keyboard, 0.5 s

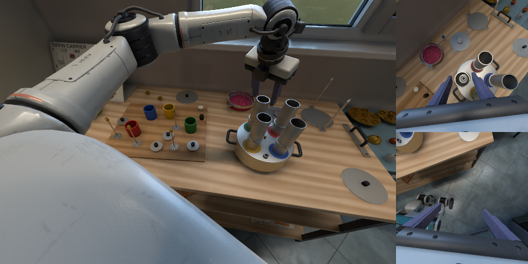R 400 253 -123, 0 100 0, 81 0 -59, 128. L 235 315 441, 28 93 25, 67 0 -75, 60. Base. Head 36 49. Camera 558, 0 75 66, 100 0 0

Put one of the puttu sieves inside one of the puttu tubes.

L> a68 r22 s10 x30
